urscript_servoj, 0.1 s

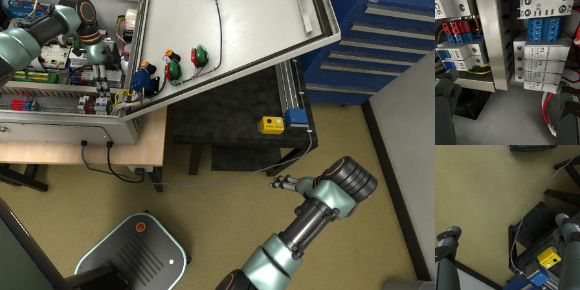R joints 25 0 84 0 -110 -90, 544 -237 914, 0 0 -100, 0 100 0, 126, tips 0 -75 146, 12 74 147, -12 74 147. L joints 18 40 55 56 -91 -165, 439 497 825, -6 -35 -94, 77 58 -26, 126, tips 0 76 145, 12 -74 146, -12 -74 147. Torso joints 798. Camera 241 -80 1535, 38 17 -91, 68 -72 15
servoj([0.4436, 0.0004, 1.4729, -0.0012, -1.9160, -1.5717]) # right
rq_move(0) # right
set_thumb([0.000, -0.075, 0.146]) # right
set_index([0.012, 0.074, 0.147]) # right
set_middle([-0.012, 0.074, 0.147]) # right
servoj([0.3102, 0.6988, 0.9571, 0.9741, -1.5921, -2.8788]) # left
rq_move(0) # left
set_thumb([0.000, 0.076, 0.145]) # left
set_index([0.012, -0.074, 0.146]) # left
set_middle([-0.012, -0.074, 0.147]) # left
set_torso([0.798])

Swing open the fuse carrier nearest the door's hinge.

servoj([0.4425, -0.0001, 1.4739, -0.0009, -1.9153, -1.5717]) # right
servoj([0.2646, 0.7136, 1.0268, 1.0039, -1.5980, -2.8411]) # left
rq_move(9) # left
set_thumb([0.000, 0.075, 0.145]) # left
set_index([0.012, -0.075, 0.146]) # left
